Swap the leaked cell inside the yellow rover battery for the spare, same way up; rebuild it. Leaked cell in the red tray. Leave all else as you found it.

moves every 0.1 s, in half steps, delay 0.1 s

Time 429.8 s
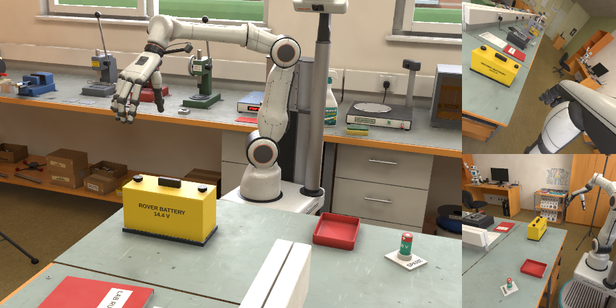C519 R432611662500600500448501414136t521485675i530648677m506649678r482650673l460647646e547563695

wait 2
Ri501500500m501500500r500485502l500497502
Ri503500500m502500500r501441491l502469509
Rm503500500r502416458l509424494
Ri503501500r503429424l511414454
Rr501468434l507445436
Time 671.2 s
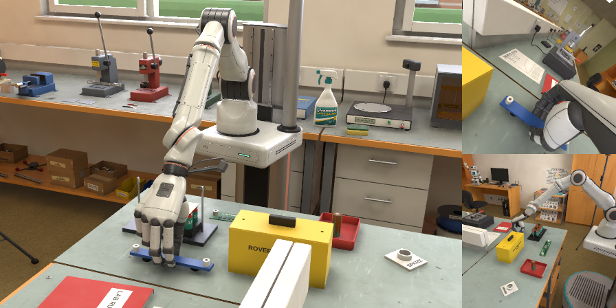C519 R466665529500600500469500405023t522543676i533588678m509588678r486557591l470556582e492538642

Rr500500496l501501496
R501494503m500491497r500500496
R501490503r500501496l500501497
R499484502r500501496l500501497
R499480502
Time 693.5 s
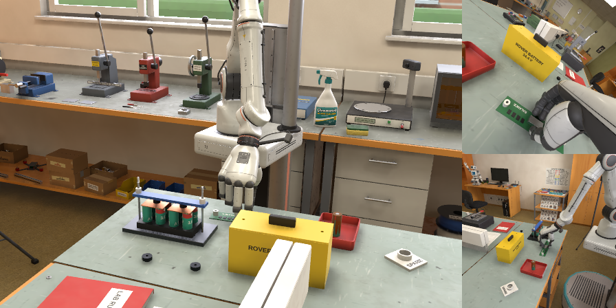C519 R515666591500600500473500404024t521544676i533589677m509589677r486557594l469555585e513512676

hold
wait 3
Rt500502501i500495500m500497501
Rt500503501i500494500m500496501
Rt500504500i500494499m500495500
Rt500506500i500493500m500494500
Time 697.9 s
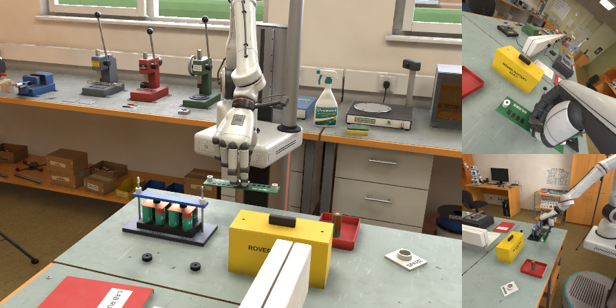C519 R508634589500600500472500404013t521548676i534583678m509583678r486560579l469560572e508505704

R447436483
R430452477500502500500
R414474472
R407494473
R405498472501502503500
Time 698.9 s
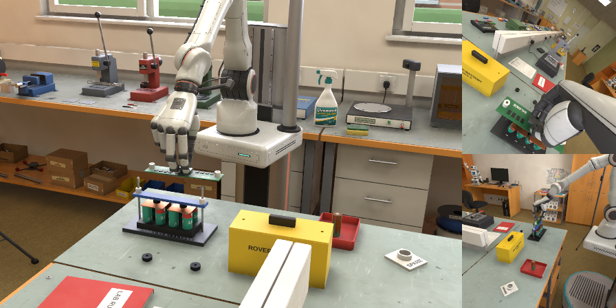C519 R467624576502600501470501405013t521548676i534583678m509583678r486560579l469560572e502507693

R460504493
R474506494499502502500
R485508498
R495508501
R499508502
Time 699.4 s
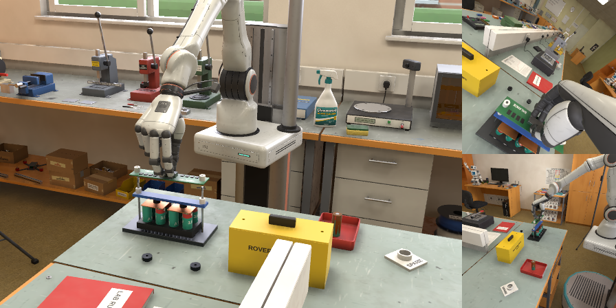C519 R461626574501600500469501405013t521548676i534583678m509583678r486560579l469560572e499508689

R501504503
hold
R501498503
hold
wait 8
R503496502496500502500
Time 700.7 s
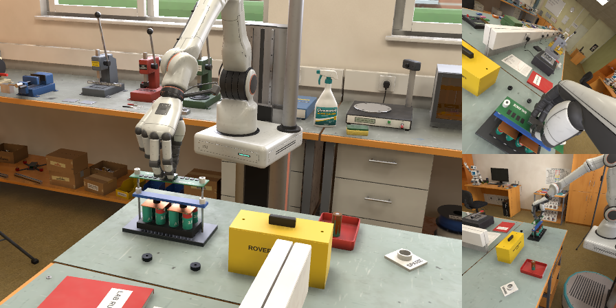C519 R461627574501600500469500405013t521548676i534583678m509583678r486560579l469560572e499508688

R503498502493500503500
R502498504t502513496i499492497m500493497r500501500
R501498503498502499500
hold
hold
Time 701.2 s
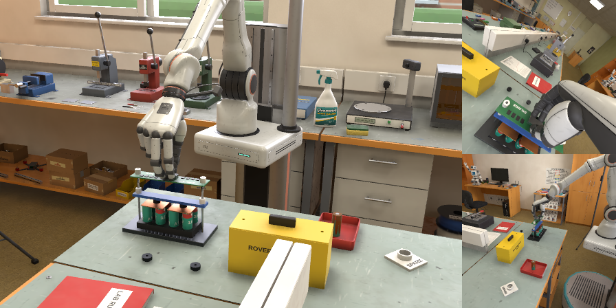C519 R462627574500600497468497405013t522548676i534582678m509583678r486561579l469560572e500508690

hold
R499500502
R499504502
R499506502
R501506503
R501504503
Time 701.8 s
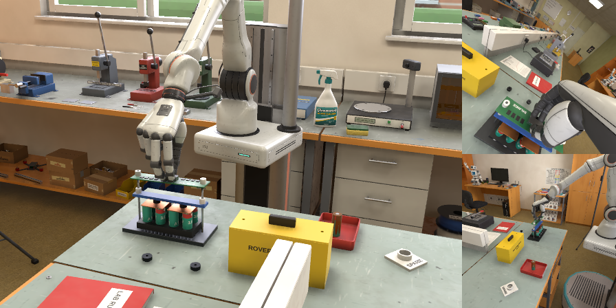C519 R462629574500600497468497405013t522548676i534582678m509583678r486561579l469560572e500508689

R501506503
hold
hold
hold
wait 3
R499498502501500503500
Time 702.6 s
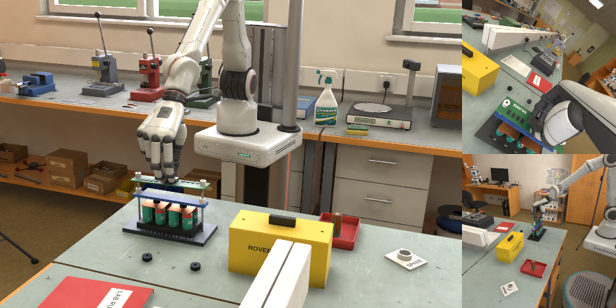C519 R462630574500600497468497405013t522548676i534582678m509582678r486561579l469560572e499508688

R499500502501502503500
R499500502501502503500
hold
R499498502499502502500
R500498500
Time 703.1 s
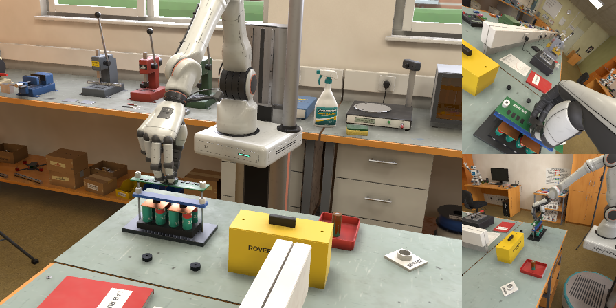C519 R461630574498600498467497406013t522548676i534582678m509582678r486561579l469560572e500508688

hold
hold
R501498503500498500500
R500498504
R500498504500498500500t503514496i498493498
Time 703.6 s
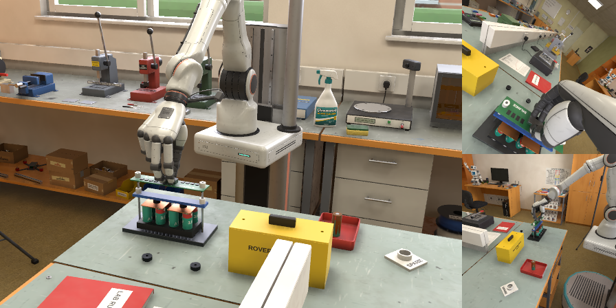C519 R461630574498600498468497405013t522548676i534582678m509582678r486561579l469560572e500508688

hold
R501496503
hold
hold
R499498502
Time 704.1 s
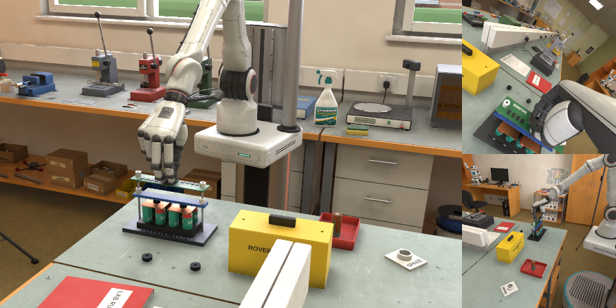C519 R462630574498600498468497405013t522548676i534582678m509582678r486561579l469560572e500508688

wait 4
R499498502
R497500501499500497500
R497500501499498497500
hold
R499498502498498499500
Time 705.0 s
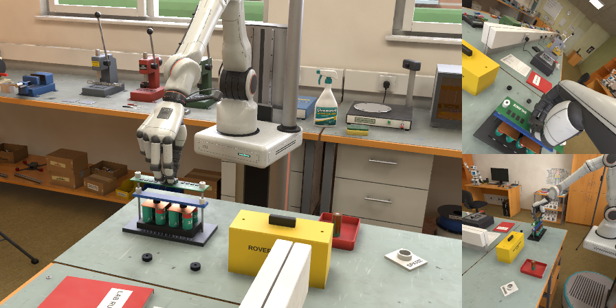C519 R461630574499600497469497405013t522548676i534582678m509582678r486561579l469560572e499508688

hold
R500498500
hold
R501498503500502500500
R500498504
